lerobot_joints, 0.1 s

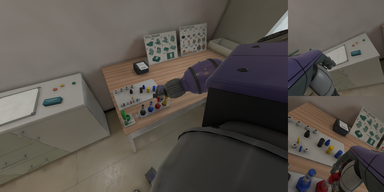R joints 88 95 -114 135 16 -63 106, 305 -392 96, 0 1 -100, 80 -59 0, 13, tips 9 32 123, 24 60 124, 4 61 125, -10 43 56. L joints 96 60 -38 117 73 -106 44, 446 265 445, 0 0 -100, -100 0 0, 96, tips 15 12 123, 21 -106 124, 4 -106 125, -13 -107 122. Torso joints 496. Base. Head -45 50. Camera 103 -54 577, 45 -45 -77, -71 -71 0
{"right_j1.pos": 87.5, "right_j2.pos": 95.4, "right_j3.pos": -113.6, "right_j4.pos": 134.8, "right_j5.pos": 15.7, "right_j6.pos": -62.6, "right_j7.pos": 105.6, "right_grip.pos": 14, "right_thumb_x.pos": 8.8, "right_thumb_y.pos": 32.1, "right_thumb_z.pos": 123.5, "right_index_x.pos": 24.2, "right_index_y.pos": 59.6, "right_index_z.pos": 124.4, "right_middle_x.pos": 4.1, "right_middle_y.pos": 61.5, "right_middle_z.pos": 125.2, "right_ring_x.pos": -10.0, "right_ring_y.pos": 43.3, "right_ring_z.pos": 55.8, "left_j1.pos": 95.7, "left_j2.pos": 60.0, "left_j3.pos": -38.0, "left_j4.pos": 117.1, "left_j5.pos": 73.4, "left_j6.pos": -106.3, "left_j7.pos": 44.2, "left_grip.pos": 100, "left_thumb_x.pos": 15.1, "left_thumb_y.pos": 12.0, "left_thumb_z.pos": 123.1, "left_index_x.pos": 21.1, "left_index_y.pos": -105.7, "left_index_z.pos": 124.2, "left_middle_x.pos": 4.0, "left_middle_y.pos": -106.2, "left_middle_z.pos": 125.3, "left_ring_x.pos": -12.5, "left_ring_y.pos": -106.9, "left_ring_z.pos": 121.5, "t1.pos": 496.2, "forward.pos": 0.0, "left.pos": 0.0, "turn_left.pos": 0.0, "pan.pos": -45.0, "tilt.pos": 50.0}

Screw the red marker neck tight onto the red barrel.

{"right_j1.pos": 87.7, "right_j2.pos": 92.5, "right_j3.pos": -112.9, "right_j4.pos": 135.2, "right_j5.pos": 18.5, "right_j6.pos": -70.7, "right_j7.pos": 112.8, "right_grip.pos": 0, "right_thumb_x.pos": 23.6, "right_thumb_y.pos": 63.2, "right_thumb_z.pos": 109.4, "right_index_x.pos": 21.4, "right_index_y.pos": 46.8, "right_index_z.pos": 119.5, "right_middle_x.pos": 4.9, "right_middle_y.pos": 46.3, "right_middle_z.pos": 118.1, "right_ring_x.pos": -10.0, "right_ring_y.pos": 43.0, "right_ring_z.pos": 55.9, "left_j1.pos": 95.7, "left_j2.pos": 60.0, "left_j3.pos": -38.0, "left_j4.pos": 117.2, "left_j5.pos": 73.4, "left_j6.pos": -106.4, "left_j7.pos": 44.3, "left_grip.pos": 100, "left_thumb_x.pos": 15.1, "left_thumb_y.pos": 12.0, "left_thumb_z.pos": 123.1, "left_index_x.pos": 21.1, "left_index_y.pos": -105.7, "left_index_z.pos": 124.2, "left_middle_x.pos": 4.0, "left_middle_y.pos": -106.2, "left_middle_z.pos": 125.3, "left_ring_x.pos": -12.5, "left_ring_y.pos": -106.9, "left_ring_z.pos": 121.5, "t1.pos": 496.3, "forward.pos": 0.0, "left.pos": 0.0, "turn_left.pos": 0.0, "pan.pos": -45.0, "tilt.pos": 50.0}
